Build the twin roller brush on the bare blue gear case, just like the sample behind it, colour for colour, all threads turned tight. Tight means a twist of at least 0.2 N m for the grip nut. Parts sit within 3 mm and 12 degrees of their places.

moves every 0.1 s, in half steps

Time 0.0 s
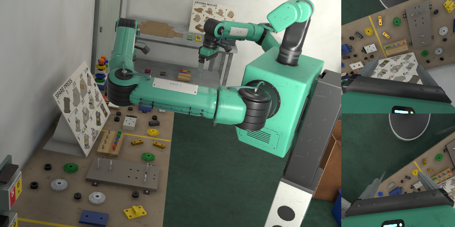C528 R566665673500600500451500413110e639622729 L477664618500600500451500413110e488631528

R501498498 L502498496
B501498500
B505493502
B510485504
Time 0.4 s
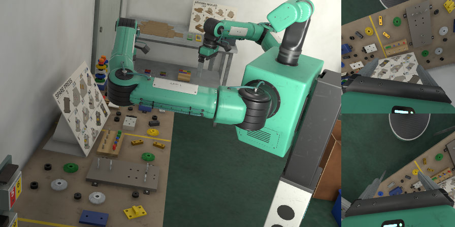C528 R565664674500600501451501413110e638622730 L477664619500600501451500413110e488631529

B515478505
B520471506
B524465508
B527459510
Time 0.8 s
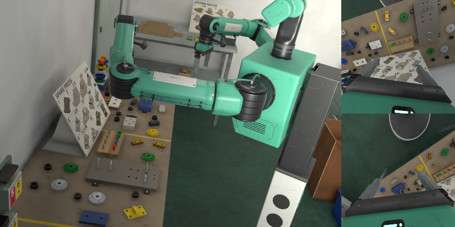C528 R561665690500600500453501412110e633622745 L474664633500600500453500412110e487631541

B531455511
B534451511
B536447512
B538444513
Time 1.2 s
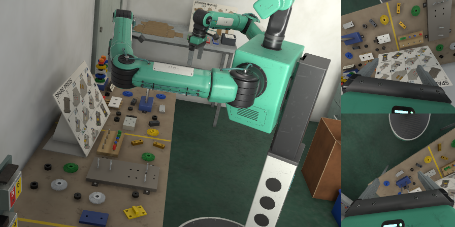C528 R554665714500600500457501410110e625622771 L469664654500600500457500410110e486631561

B539443514
B539443513
L502498496 B539443513
B538445513
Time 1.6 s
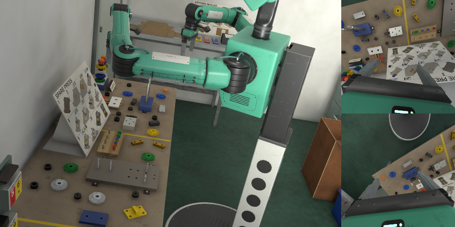C528 R545665741500600500460500408110e613622801 L462664678500600500460500408110e483631586

B536448512
B534451511
B531455511
B527459510
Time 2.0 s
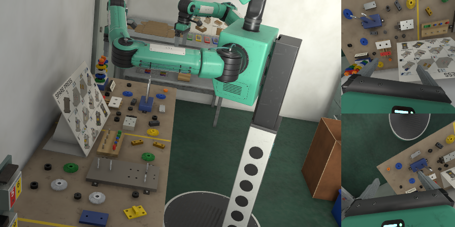C528 R536665764500600500464500407110e602622826 L456664697500600500464500407110e479631606

B523465508
B519471506
B515478505
B510485504
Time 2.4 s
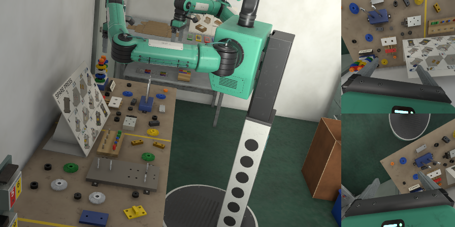C528 R531665776500600500465500406110e595622841 L452664708500600500465500406110e477631619

B505493502
hold
hold
hold
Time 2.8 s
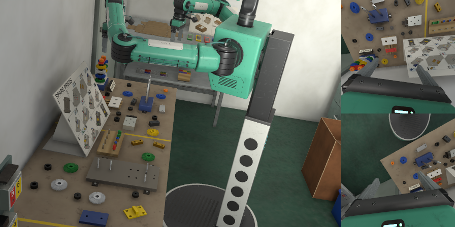C528 R531665776500600500466500406110e594622843 L452664708500600500466500406110e477631620

hold
hold
R501502498 L501502498
R502512496e496516498 L502512496e499516502
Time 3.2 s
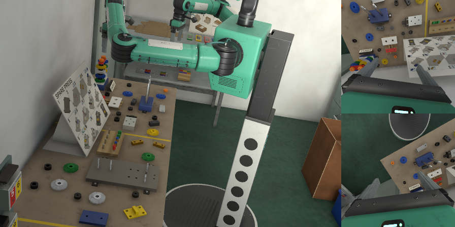C528 R531665777500600500465500406110e594622843 L452665709500600500465500406110e477631621

R502526496e496530498 L503526495e501532503
R501538498e496542498 L502538496e500544504
R501546498e496550500 L501546498e498550504
R503552499e497550501 L503554499e498550504
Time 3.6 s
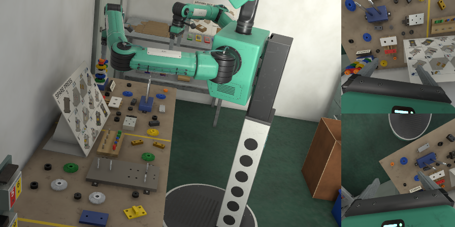C528 R531675776500600500465500406110e594631843 L452675708500600500465500406110e477639621

R504542497e498540499 L503542499e501538503
R504538497e498538499 L501536498e500538504
R502540496e496544498 L502540496e500544504
R501540498e496544498 L502542496e500546504
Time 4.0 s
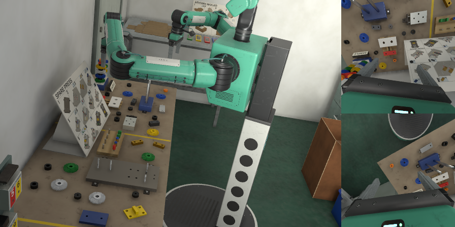C528 R531685776500600500465500406110e594640843 L452684708500600500465500406110e477649620

R500542500e496546498 L501542498e500544504
R501542498e496546498 L503542499e500544504
R501542498e496546498 L503542499e500546504
R501538498e496544498 L501538498e500544504
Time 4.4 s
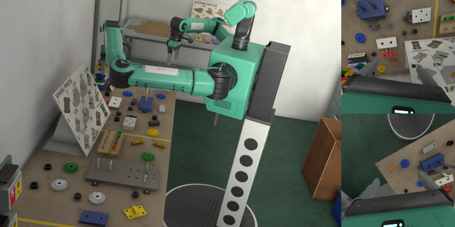C528 R531695776500600500465500406110e594650843 L452694708500600500465500406110e477658620

R503528499e496540498 L501530498e500540504
R504514497e496524498 L504516497e501524507
R502504496
hold
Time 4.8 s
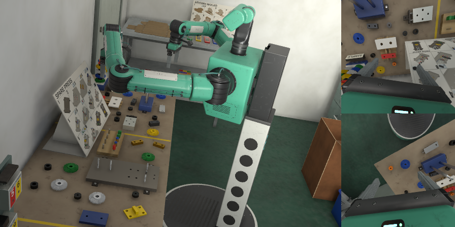C528 R531697776500600500465500406110e594655843 L452697708500600500465500406110e477663621

L501500498
hold
L501500498
R496500494498504499462 L501500489500496500460
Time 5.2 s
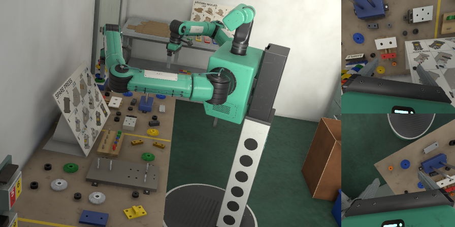C528 R531698776500600500465500406110e594655843 L452697708500600500466500406110e477663621

R483504485497510496500 L500498473499488497460
R468510475497518492500 L500498455500478496460
R453514465495526488500 L497500438498468495460
R444514459494532486500 L497502429499464493478
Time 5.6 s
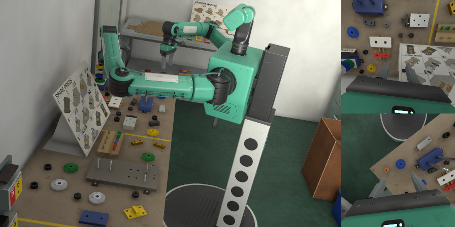C528 R522700771507600496451500413072e584656840 L451697698503600499484500401042e478664614

R443516458491534487500 L497500429499464493500
R444516459490532488500 L499498430499464493500
R444516459490532488500 L501498431499462493500
R443518458490532488500e445510471 L499500430501462494500e518476437
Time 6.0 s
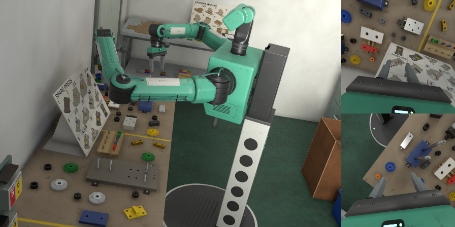C528 R509704762515598486430500428072e570658834 L450698683509600501513500401042e481666600

R443520458489532490500e452510471 L498500432501464494500
R443522458488532492500 L496498431501464494500
R442528460487532491500 L498500432502464492500
R440532459486534493500 L498498432504462493500
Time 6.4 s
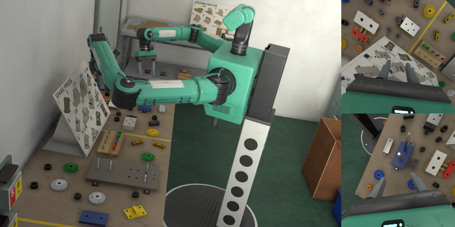C528 R496710753518595473415501447072e560662827 L449698668513599506540500408042e486663586

R440536459486534493500 L497500434503462495500
R440538459485532495500 L497500434503464495500
R440542459486532497500 L499498435503464495500
R440544459486532497500 L497498434504464496500
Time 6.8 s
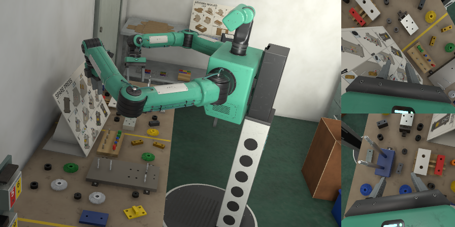C528 R482719744513590459405500470072e552669821 L448698653515598512564500423042e493665574

R437544460484532496500 L497498434504464496500
R437544460483532498500 L497500434504464496500e537498452
R439544461485532499500 L497500434504462496500
R444540465487530500500 L497498434504462496500
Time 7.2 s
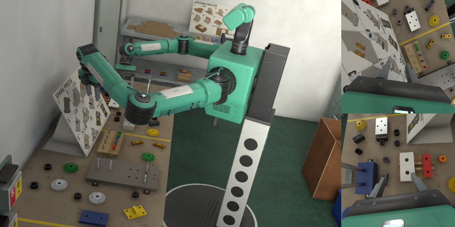C528 R468730735504585447400501494072e546678813 L447698638514597520583500444042e502664562

R455532473488524501500 L496498436506464496500
R472520484492516503500 L495498437506464496500
R490506493 L496498436505464498500
R500500500499502502500 L495498433505464498500
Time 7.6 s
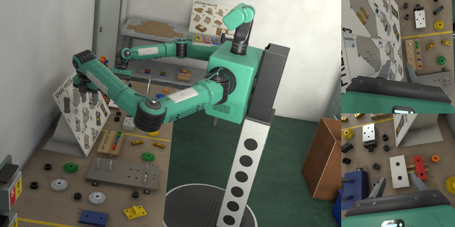C528 R462734731498582443400500504072e544682810 L445698624509596528595500469042e511665553

L495498433505462498500
R502498501 L495498435507462499500
L495498435507464499500
L493498434506464501500
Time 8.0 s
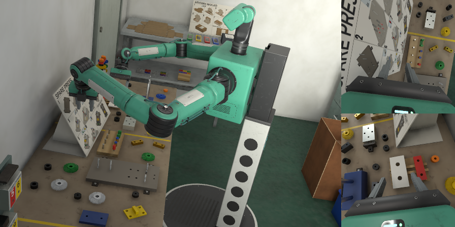C528 R462734731498582443400500504072e544683810 L443699609501594535600500497042e522664545

L493498434506462501500
L495498435506462501500
L495498433506464501500
L493500434505464503500
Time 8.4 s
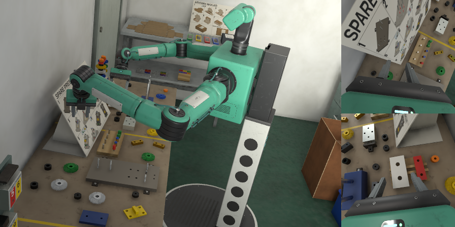C528 R462733731498582443400500504072e544682810 L441699594490592539597499525042e532663539

L491504433505464503500
L489508432505462503500
L486516435504462504500
L482524433504464504500
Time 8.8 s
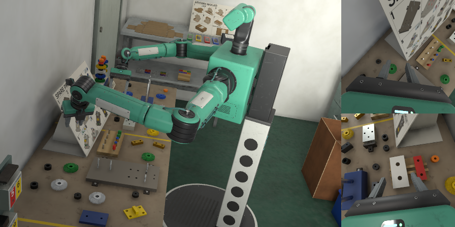C528 R462733731498582443400500504072e544683810 L438702579477590538586500552042e540661536

L478532433506464505500
L477540435506464505500
L475546434504462504500e508504497
L472550435504462506500e498508499
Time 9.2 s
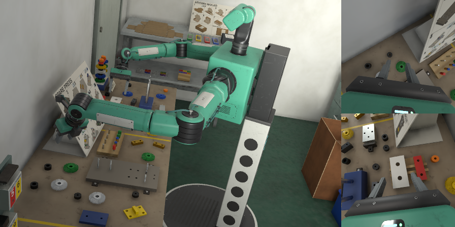C528 R462734731498582443400500504072e544683810 L432712564464587534568499574042e544661534

L470554434504464506500
L470554434504464506500
L470554434501462507500
L471554432501462507500
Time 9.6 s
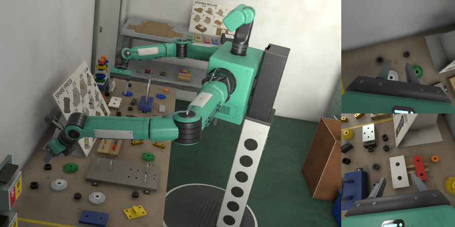C528 R462733731498582443400500504072e544683810 L424725549452585524544500590042e543662534

L471554432501464507500
L473548437501466507500
L479538452502472505500
L488524470500482504500
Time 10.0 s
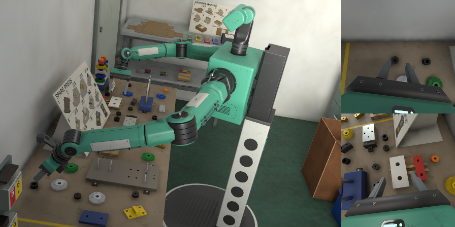C528 R462734731498582443400500504072e544683810 L419735536445582514523499597042e539664536

L496508487
R504498502
hold
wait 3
R504496500 L505494503
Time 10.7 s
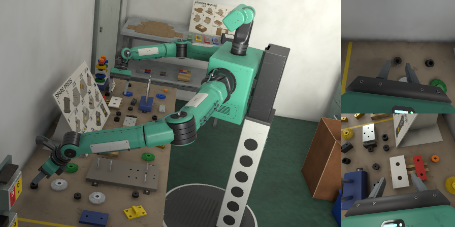C528 R462734731498582443400500504072e544683810 L418736535444582512521500598042e539664536

hold
hold
hold
R499520497 L490518502
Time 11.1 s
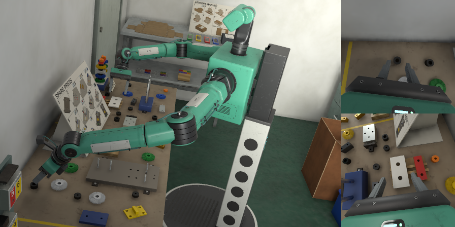C528 R463733731498582443400500504072e544683810 L419735536444582512521500598042e539664536

R496540494e492514485 L478540505
R496544491 L472546506
R498532490 L478536505
R504518493 L492518503
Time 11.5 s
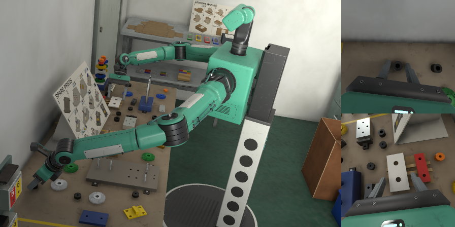C528 R462742729498582443400500504072e543686808 L413745536444582513522500598042e532668539

hold
hold
L502498501
R502498501500502500460
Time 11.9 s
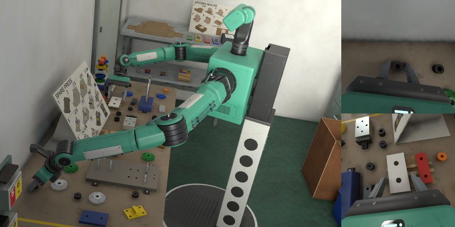C528 R462743729498582443400500504072e543687807 L413745536444582513521500598042e532669540

R502498501500500500460
R502498501500500500460
R502498501
R502498501500500500460
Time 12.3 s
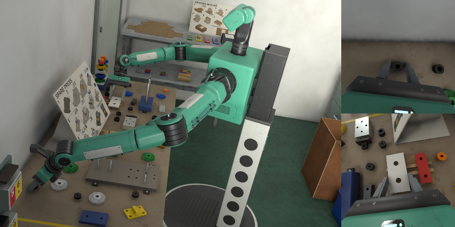C528 R462743729498582443400500504055e543687807 L413745536444582513521500598042e532669540

R504498502500500500490
R502496501500500500490
R504478502500500500490
R508454502
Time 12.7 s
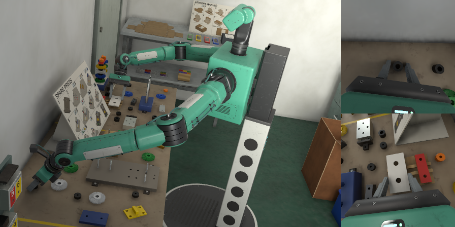C528 R462740729498582443400500504055e543686808 L413745536444582513522500598042e532669540

R524434505
R544424511
R557422515
R564424514
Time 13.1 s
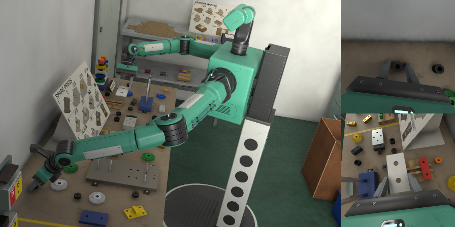C528 R472724731497582443400500504055e548678815 L413745536444582513522500598042e532669540

R567426513
R567426513
R567428513
R569430514e540462536
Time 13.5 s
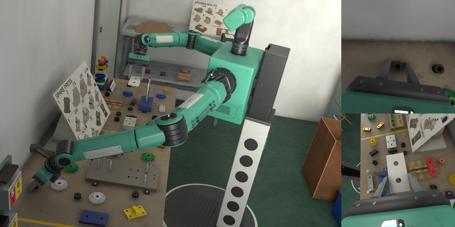C528 R486708734497582443400500504055e557671825 L413745536444582513521500598042e531669540

R574442517
R579456517
R569476514
R553490511
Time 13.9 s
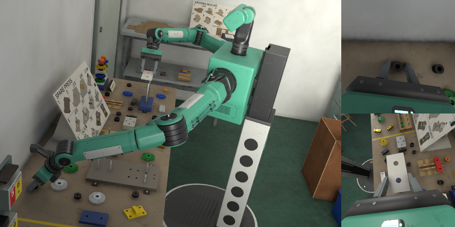C528 R501700737497582443400500504055e568666832 L413745536444582513521500598042e531669540

R530496506
R510498503
hold
hold
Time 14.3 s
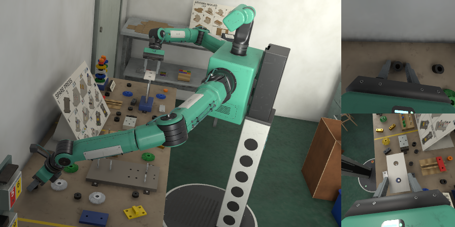C528 R503700737498582443400500504055e570666834 L413745536444582513522500598042e531669540

R502510501
R503524499
R503534499
R502542501
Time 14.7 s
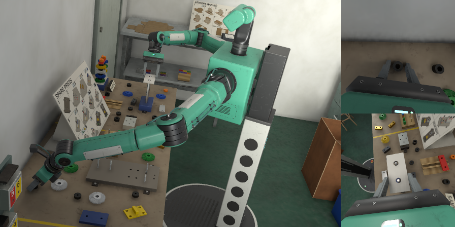C528 R503706737498582443400501504055e570668834 L413745536444582513522500598042e531669540

R502550501
R502560501
R502572501e500530496
R502582501e502532496
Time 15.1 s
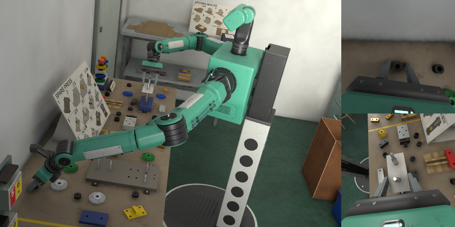C528 R503721737498582443400501504055e571675834 L413745536444582513522500598042e531669540

R502584501e504536497
R502578501e499536493
R502558501
R502536501
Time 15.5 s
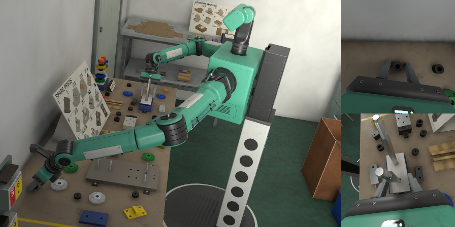C528 R503736737498582443400500504055e571682833 L413745536444582513522500598042e531669540

R502518501
hold
R502502501500500500500
hold
R502502501500500500517 L502498501500500500460
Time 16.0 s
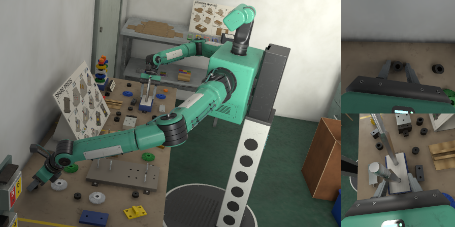C528 R503737737498582443400500504055e572683832 L413745536444582513521500598042e531669540

L502498501500500500460
L502498501500500500470
hold
R505500503 L502494501
R505488521 L503472504
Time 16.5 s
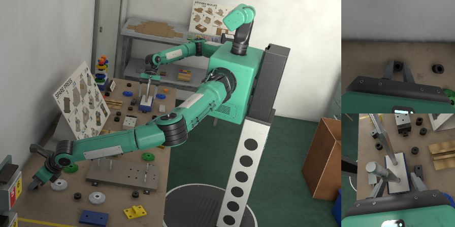C528 R502737737498582443400500504072e572683832 L413745536444582513522499598025e531669540

R503476539500502500500 L508450511
R488466543499510502500 L526442533
R471466535500520500500 L544446555
R457466532500530500500 L554454571
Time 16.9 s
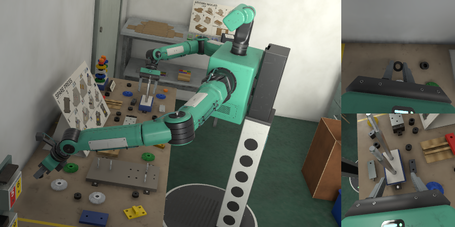C528 R499731745493582443401500512072e576680835 L418735543444582512521500598025e539664536

R448464532500534500500 L556460580500500500500
R445464530500536500500e496488500 L559464583e546486485
R443466530500536500500e487476498 L561462584e541492485
R445472524500536500500 L559462583
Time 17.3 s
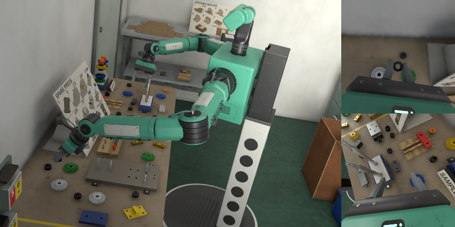C528 R487724752479582447407501538072e575676836 L430727561444582512521500598025e550660532

R445480522502536501500 L558466585
R445494515500536500500 L555470588
R444502510499536502500 L550470592
R443512503500536500500 L548472596
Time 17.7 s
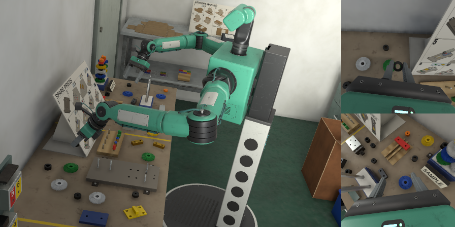C528 R474722755465582455421501562072e570673833 L442720580444582512521500598025e555657531

R443520498502536501500 L546476597
R443528489502536501500 L541480597
R442536487500536500500 L538482599
R442538487499536502500 L538484599
